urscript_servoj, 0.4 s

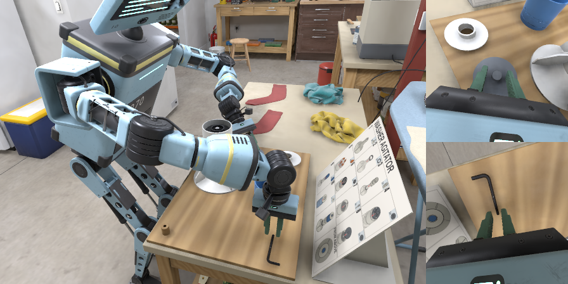R joints 113 30 -109 54 -80 72 114, 645 -304 810, -1 0 -100, -100 2 1, 20. L joints 87 48 -93 118 -159 41 53, 501 100 798, 57 -49 -66, -66 -75 -1, 41. Torso joints 408. Camera 698 -890 1443, -29 81 -51, 95 31 -5
servoj([1.9679, 0.5150, -1.8974, 0.9356, -1.3980, 1.2573, 1.9940]) # right
rq_move(210) # right
servoj([1.5124, 0.8392, -1.6265, 2.0556, -2.7686, 0.7109, 0.9297]) # left
rq_move(161) # left
set_torso([0.408])

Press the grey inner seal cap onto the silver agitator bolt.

servoj([1.9739, 0.5177, -1.8964, 0.9415, -1.3977, 1.2629, 1.9974]) # right
servoj([1.5135, 0.8399, -1.6262, 2.0572, -2.7673, 0.7122, 0.9294]) # left
